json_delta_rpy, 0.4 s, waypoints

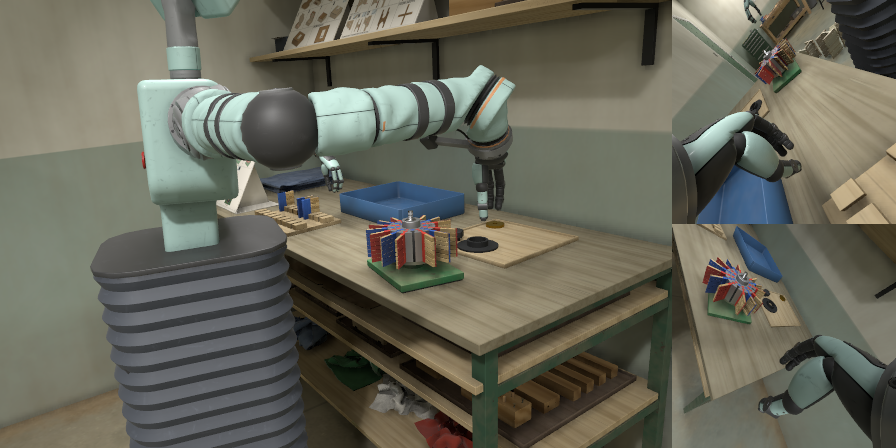R 440 -419 1069, 0 1 -100, 71 70 0, 52, tips 13 7 105, 17 72 105, 4 72 105. L 428 455 952, 0 -2 -100, -32 95 -2, 16, tips 13 -25 105, 18 -54 106, 4 -54 105. Base. Camera -17 -1131 1286, 26 93 -27, 95 -29 -8

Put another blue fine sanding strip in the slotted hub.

{"right": {"position": {"x": -0.1, "y": 0.2, "z": 0.1}, "thumb": {"thumb_x": 0.1, "thumb_y": -0.3, "thumb_z": 0.0}, "index": {"index_x": -0.1, "index_y": 0.3, "index_z": 0.0}}, "left": {"position": {"x": -34.1, "y": 125.3, "z": -22.0}, "rotation": {"roll": 0.8, "pitch": 0.0, "yaw": -1.4}, "grip": 0.19, "thumb": {"thumb_x": 0.1, "thumb_y": 0.4, "thumb_z": 0.0}, "index": {"index_x": 0.0, "index_y": -0.1, "index_z": 0.0}, "middle": {"middle_x": 0.0, "middle_y": 0.4, "middle_z": 0.0}}, "base": {"forward": -0.1, "left": 0.1, "turn_left": 0.0}}
